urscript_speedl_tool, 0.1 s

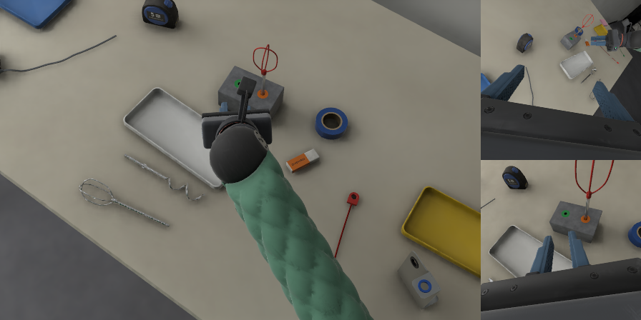R 0 954 614, -3 61 79, 100 -3 7, 25. L -408 799 812, 85 52 -10, 7 -30 -95, 110. Camera 1070, 1 88 47, 100 -1 0

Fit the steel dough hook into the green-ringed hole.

speedl(in_tool([-0.051, -0.113, -0.032, 0.55, -0.10, -0.40]), a=5) # right
rq_move(198) # right
speedl(in_tool([0.000, 0.000, 0.000, 0.00, 0.00, 0.00]), a=5) # left
rq_move(0) # left
